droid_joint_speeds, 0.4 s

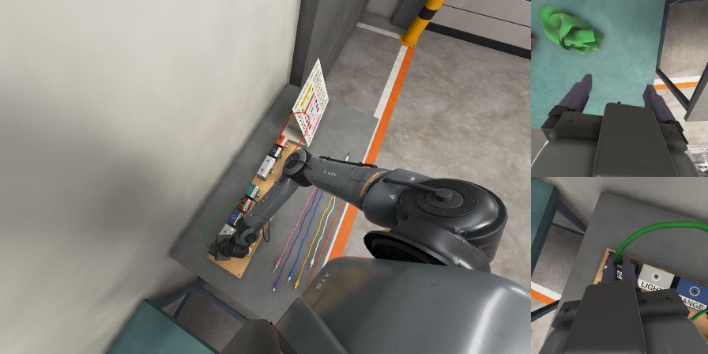R joints 47 11 -111 87 -6 -45 79, 359 123 129, 42 43 -80, 72 -69 0, 13. L joints -2 3 67 102 13 -104 -79, 166 627 222, 0 0 -100, 0 -100 0, 94. Torso joints 729. Base. Head -45 68. Camera 200 -40 976, 26 -26 -93, -71 -71 0

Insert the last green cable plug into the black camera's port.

[-0.06, -0.05, -0.05, -0.15, 0.10, 0.08, -0.05, 1.00, 0.00, 0.00, 0.00, 0.00, 0.00, 0.00, 0.00, 0.00, 0.000, 0.000, 0.000, 0.000, 0.00, 0.00]
